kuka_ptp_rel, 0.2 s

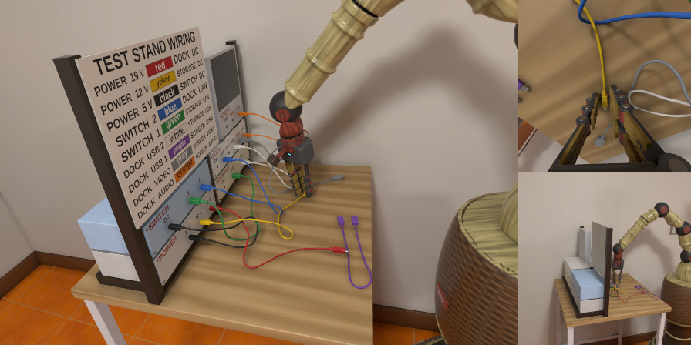R joints 22 20 24 96 -16 45 122, 518 -256 24, -13 -16 -98, 75 -67 1, 19. Torso joints 115. Base. Camera 515 573 549, 14 -87 -48, -99 -10 -10

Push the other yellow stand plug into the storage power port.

PTP_REL {A1 0.02, A2 0.02, A3 -0.05, A4 -0.06, A5 0.06, A6 0.09, A7 -0.08}
GRIP(0.1)
